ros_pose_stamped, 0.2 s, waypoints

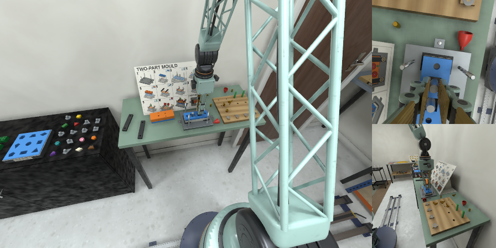R 680 -18 86, 0 0 -100, -100 -1 0, 17. Camera 55 195 726, 63 -13 -76, -20 -98 0
pose: {position: {x: 0.6803, y: -0.0180, z: 0.0863}, orientation: {x: -0.709, y: 0.705, z: 0.000, w: 0.002}}
gripper: {position: 0.0166}

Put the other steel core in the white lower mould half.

pose: {position: {x: 0.6803, y: -0.0179, z: 0.0823}, orientation: {x: -0.709, y: 0.705, z: 0.000, w: 0.001}}
gripper: {position: 0.0108}
